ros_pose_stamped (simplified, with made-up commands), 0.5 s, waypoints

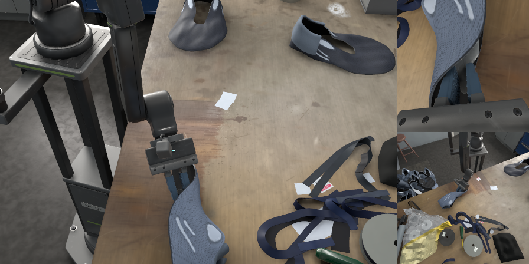R 365 -239 36, 45 -61 -66, -83 -56 -5, 14. Camera 546 -694 723, -21 66 -72, 96 30 0
pose: {position: {x: 0.3652, y: -0.2386, z: 0.0362}, orientation: {x: 0.800, y: -0.435, z: 0.375, w: 0.175}}
gripper: {position: 0.0143}

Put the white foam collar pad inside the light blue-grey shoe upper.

pose: {position: {x: 0.3722, y: -0.2443, z: 0.0336}, orientation: {x: 0.795, y: -0.424, z: 0.395, w: 0.177}}
gripper: {position: 0.0333}
